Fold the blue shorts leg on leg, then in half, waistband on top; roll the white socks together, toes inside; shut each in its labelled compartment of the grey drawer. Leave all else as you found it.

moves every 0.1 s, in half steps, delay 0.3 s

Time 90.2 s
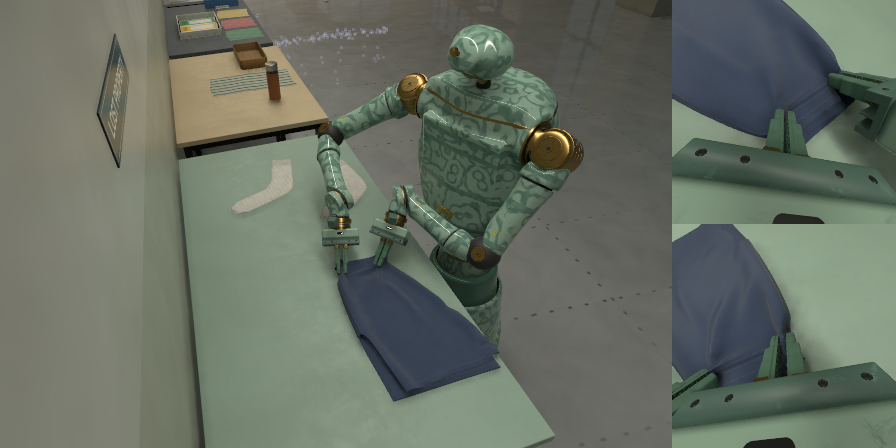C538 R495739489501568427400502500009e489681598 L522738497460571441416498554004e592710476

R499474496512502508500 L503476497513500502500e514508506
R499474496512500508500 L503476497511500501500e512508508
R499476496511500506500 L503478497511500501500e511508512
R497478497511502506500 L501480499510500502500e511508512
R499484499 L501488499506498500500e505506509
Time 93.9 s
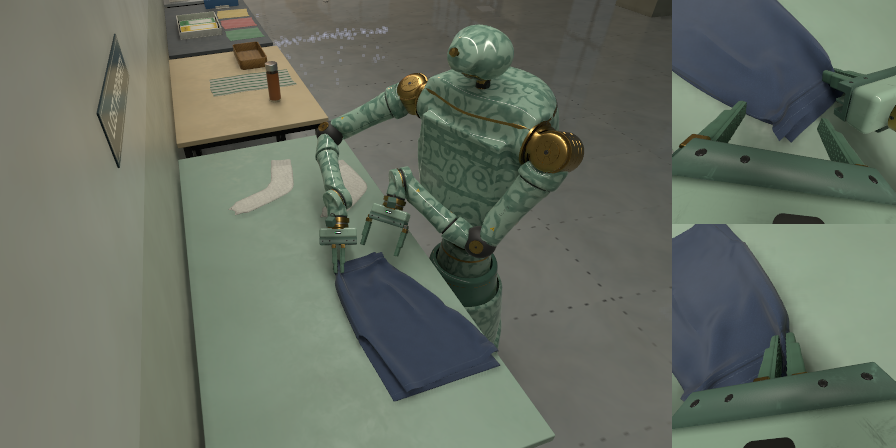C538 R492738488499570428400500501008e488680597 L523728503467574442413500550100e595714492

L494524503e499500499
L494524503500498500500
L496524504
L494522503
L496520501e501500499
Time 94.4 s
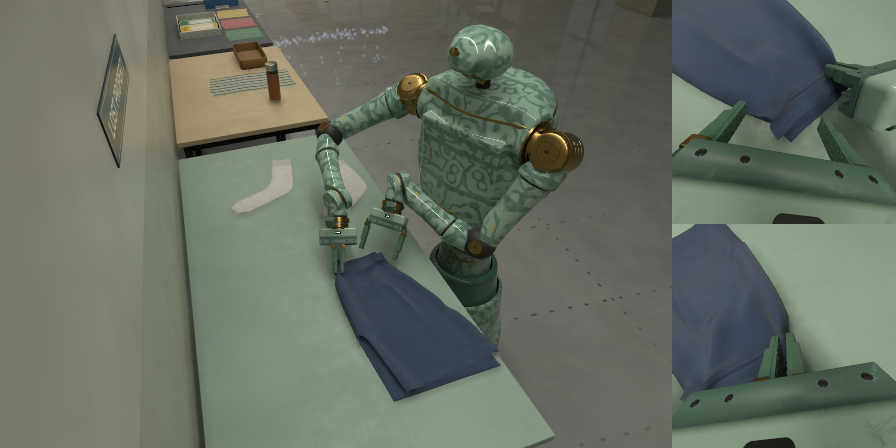C538 R492738488499570428400500501008e488680597 L522733503467574442413500550100e594714491

L499512501
hold
hold
hold
L500500500
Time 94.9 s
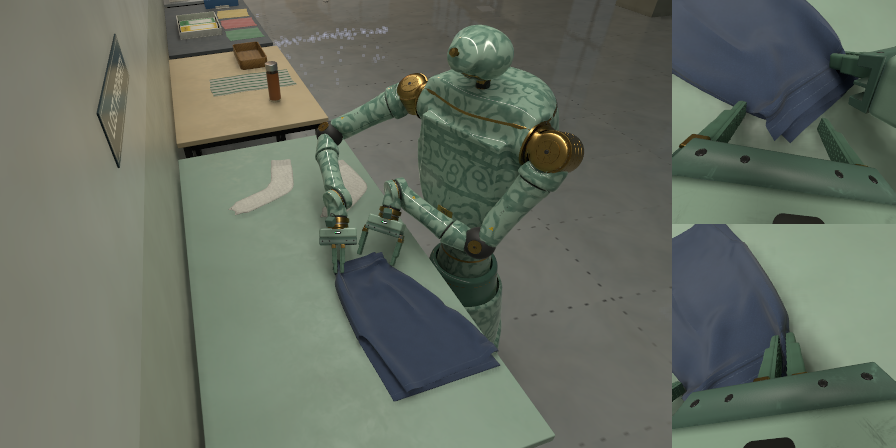C538 R492738488499570428400500501008e488680597 L521739504467574442413500549100e594713491

L500502500
L500504500
L500506500
L501506501
hold
L501506501
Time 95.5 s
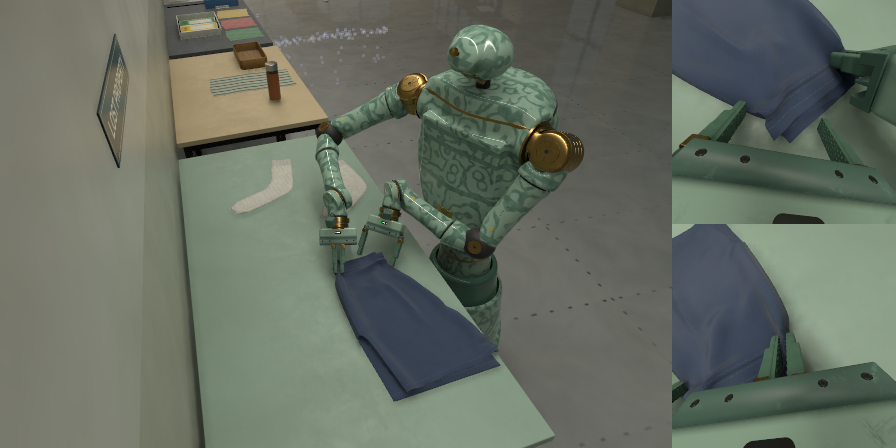C538 R492738488499570428400500501008e488680597 L521739504467574442413500549100e594713490

hold
hold
L501504501
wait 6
L501504501501500499493
L501504499
hold
hold
L500502497500500500492
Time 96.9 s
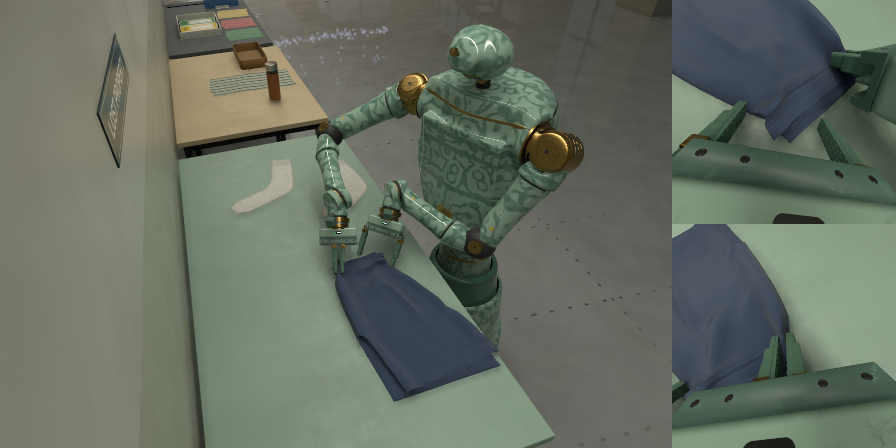C538 R493738488499570428400500501008e488680597 L521740504467574441413500549100e594713490

hold
hold
hold
L500504497500500500490
L499504496500500500490
L499504496500500500503
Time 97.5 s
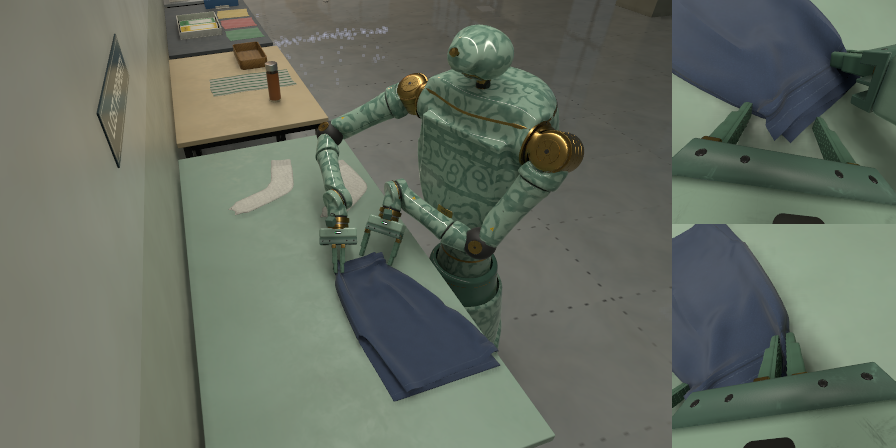C538 R492738488499570428400500501008e488680597 L521740504467574442413500549085e594714490

hold
L499502496500500500490
L499502496500500500490
L499504496500500500490
L499504496500500500503
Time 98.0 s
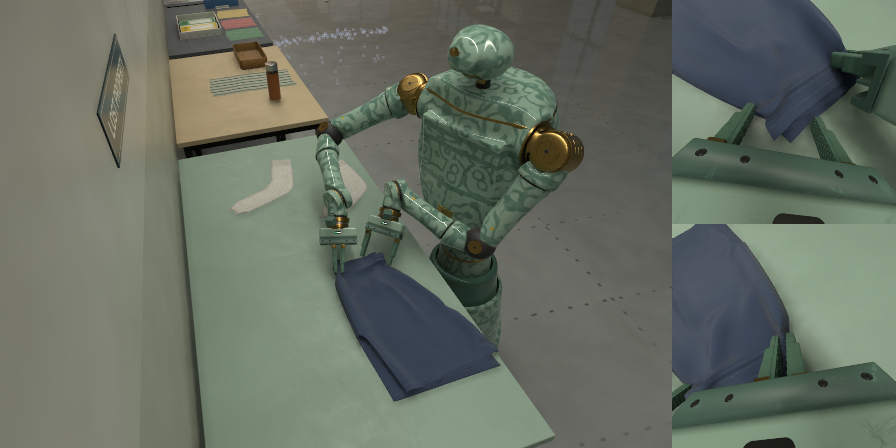C538 R493738488499570428400500501008e488680597 L521740504467574442413500549079e594713490

L499502496500500500494
L500502494500500500490
hold
L499504496499500501503
L499504496499500501494
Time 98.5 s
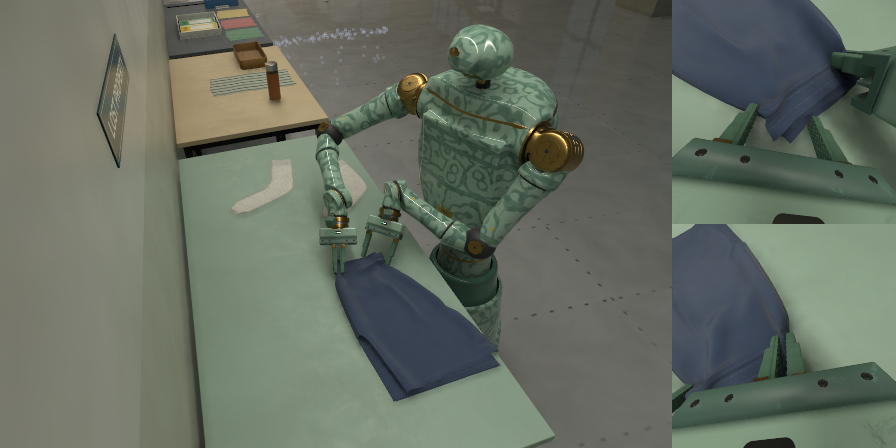C538 R493738488499570428400500501008e488680597 L521740504467575442413500549063e594713490

L500504494499500499490
hold
L499502496
L500502494500500500493
hold
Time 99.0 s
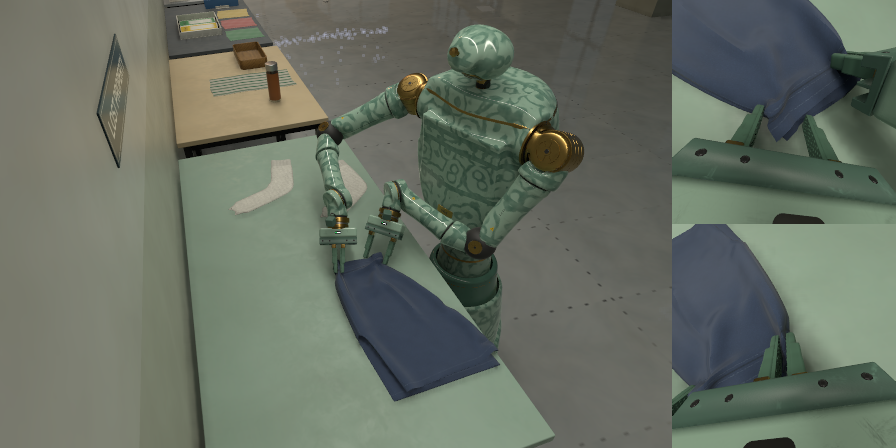C538 R492738488499570428400500501008e488680597 L521740504467574442413500549055e594713490

L500502494
hold
L499504496500500500493
hold
L499502496
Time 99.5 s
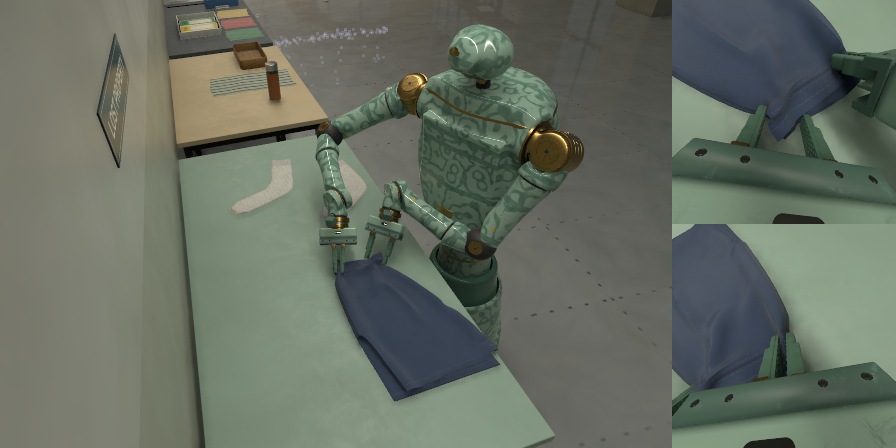C538 R492738488499570428400500501008e488680597 L521740503467575442413500549048e594713489

hold
L499504496499500501492
hold
L499502499
hold
L499502499500500500493
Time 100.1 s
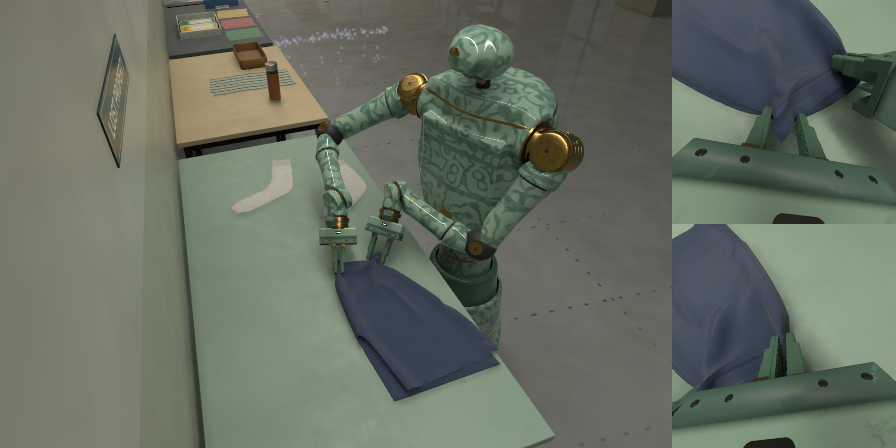C538 R493738488499570428400500501008e488680597 L520740503467574442413500549034e594713489

hold
hold
hold
L499504499500500500493
hold
L501502499
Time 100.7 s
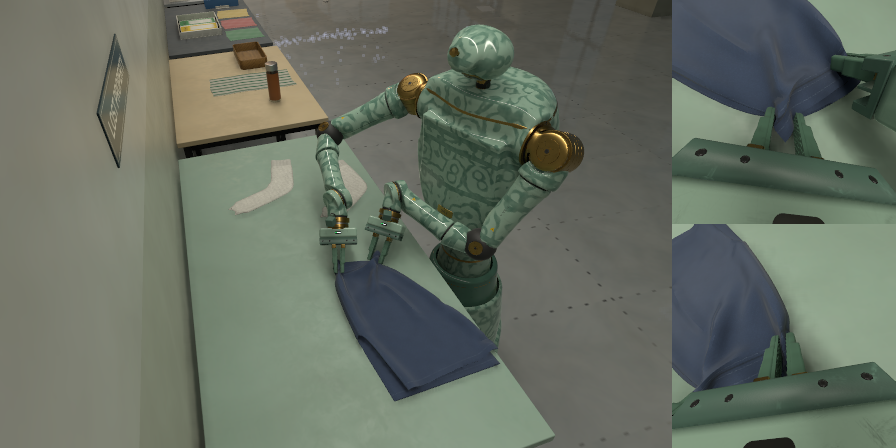C538 R493738488499570428400500501008e488680597 L520740503467574442413500549027e594713489

hold
L500502500501500499492
hold
L500502500500500500500
hold
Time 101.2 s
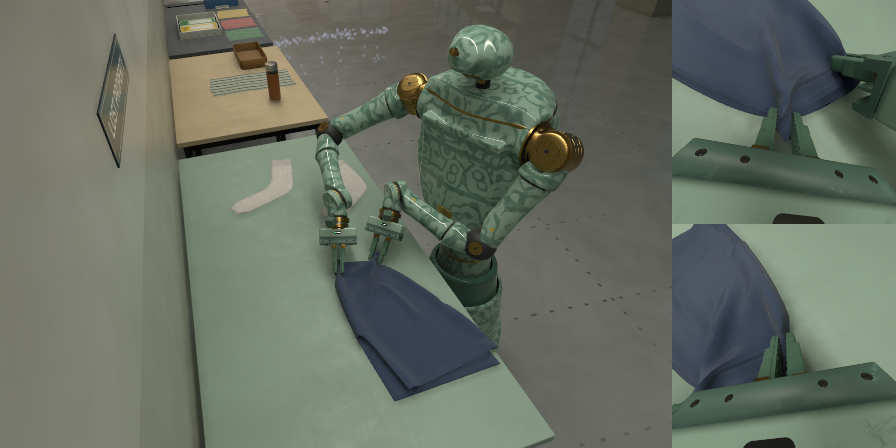C538 R492738488499570428400500501008e488680597 L520740503467574442413500549020e594713489

L501502499500500500495
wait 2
L500504500
hold
L500502500
hold
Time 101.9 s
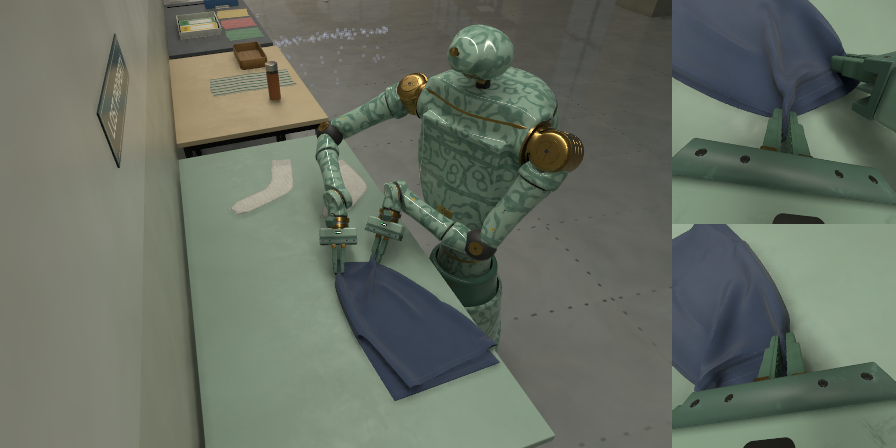C538 R493738488499570428400500501008e488680597 L520740502467574442413500549008e594713489

hold
hold
hold
hold
hold
L500504500
hold
hold
L500502500
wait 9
L501504499
hold
L500502500
hold
hold
hold
hold
L503504500
hold
hold
L501502501
hold
hold
hold
